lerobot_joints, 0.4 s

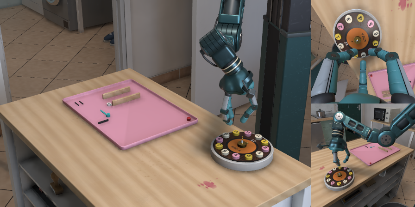R joints -63 31 82 43 -110 102, 224 440 122, 0 1 -100, 92 -39 0, 31, tips 0 -25 152, 21 12 152, -20 12 152. Torso joints 720. Base. Camera 684 1746 860, -15 -88 -45, -98 18 -2
{"j1.pos": -63.2, "j2.pos": 31.2, "j3.pos": 82.2, "j4.pos": 42.9, "j5.pos": -110.0, "j6.pos": 102.4, "grip.pos": 21, "thumb_x.pos": 0.0, "thumb_y.pos": -24.5, "thumb_z.pos": 152.2, "index_x.pos": 20.7, "index_y.pos": 11.9, "index_z.pos": 152.0, "middle_x.pos": -20.5, "middle_y.pos": 11.8, "middle_z.pos": 152.0, "t1.pos": 720.2, "forward.pos": 0.0, "left.pos": 0.0, "turn_left.pos": 0.0}

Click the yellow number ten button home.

{"j1.pos": -65.2, "j2.pos": 29.7, "j3.pos": 88.0, "j4.pos": 43.7, "j5.pos": -111.7, "j6.pos": 107.2, "grip.pos": 21, "thumb_x.pos": 0.0, "thumb_y.pos": -23.9, "thumb_z.pos": 152.2, "index_x.pos": 20.0, "index_y.pos": 11.8, "index_z.pos": 151.9, "middle_x.pos": -19.8, "middle_y.pos": 11.7, "middle_z.pos": 151.9, "t1.pos": 720.2, "forward.pos": 0.0, "left.pos": 0.0, "turn_left.pos": 0.0}
